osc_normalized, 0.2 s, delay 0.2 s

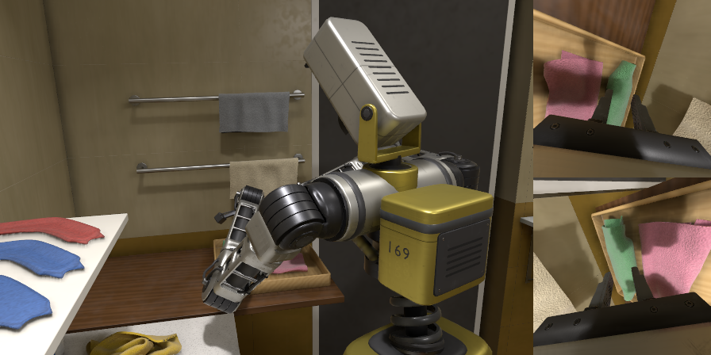R 526 -64 126, 69 -9 -71, -68 23 -69, 33. L 577 75 129, 68 -14 -72, 68 -24 69, 33. Base. Camera -470 558 571, 85 -47 -23, -49 -87 -3

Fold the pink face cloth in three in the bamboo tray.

[0.014, -0.033, -0.046, 0.022, 0.171, -0.025, 0.50, 0.023, 0.005, -0.043, 0.047, 0.163, -0.012, 0.50, 0.000, 0.000, 0.000]
